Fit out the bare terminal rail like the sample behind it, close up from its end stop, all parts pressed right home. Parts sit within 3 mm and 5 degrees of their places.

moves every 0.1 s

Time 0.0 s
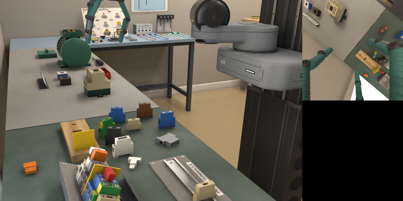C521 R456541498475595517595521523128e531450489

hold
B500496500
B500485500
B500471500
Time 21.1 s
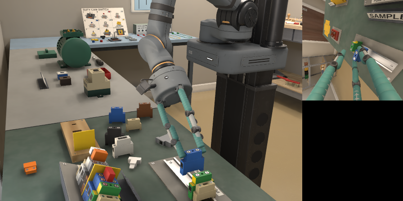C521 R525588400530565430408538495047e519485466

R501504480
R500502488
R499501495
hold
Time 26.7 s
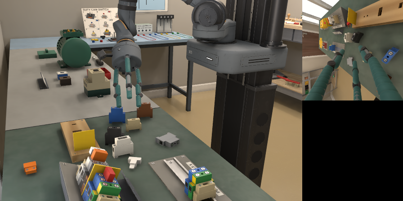C521 R481585473509565424410538522056e491480522

R478501539500504500500
R479500537500504500500
R481500532500503500500
R485501525500502500500
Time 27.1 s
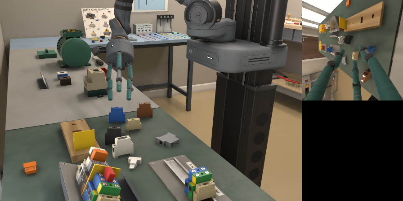C521 R473585488505564424411538526056e489481534

R491501517500502500500
R494500511
hold
hold
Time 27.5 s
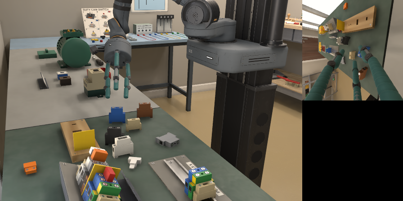C521 R471585492504564424412538527056e487482538

hold
hold
hold
R500502499
R500505498
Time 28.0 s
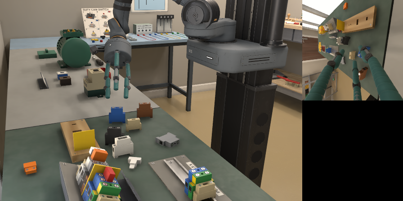C521 R471585492504564424412538527056e487482538

R500510496
R500513495
R500516494
R500516494
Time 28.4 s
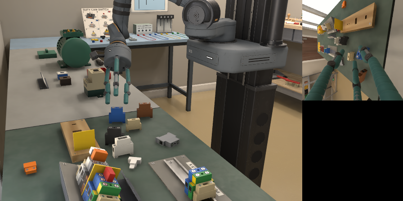C521 R471590490504564424412538527056e485487538

R500514495
R500510496500501500500
R500506498
R500503500
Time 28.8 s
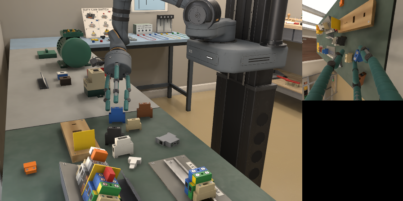C521 R471595488504564423412538528056e483491538

hold
hold
R500500500500500500477
hold
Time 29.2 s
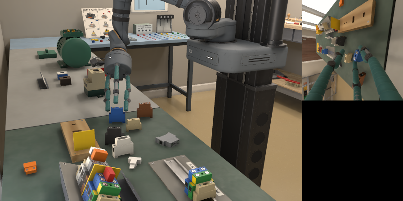C521 R471595488504564423412538528055e483491538

hold
hold
hold
hold
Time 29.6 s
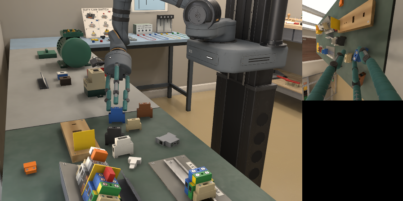C521 R471595488504564423412538528047e483491538

hold
hold
R500497499
R500493499
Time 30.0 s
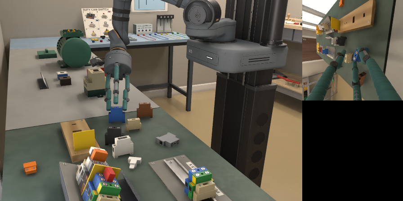C521 R471595488503564423412538528047e483491538

R501487499
R502481497500499500500
R506476491
R510475484500498499500
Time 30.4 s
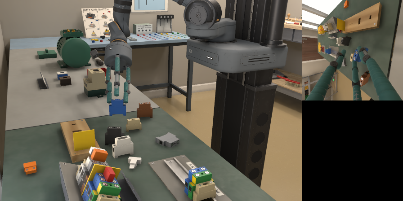C521 R472587486504565424412538528047e487483535

R515477476500497499500
R519481468500496500500
R522488461500496500500
R525493457499495500500
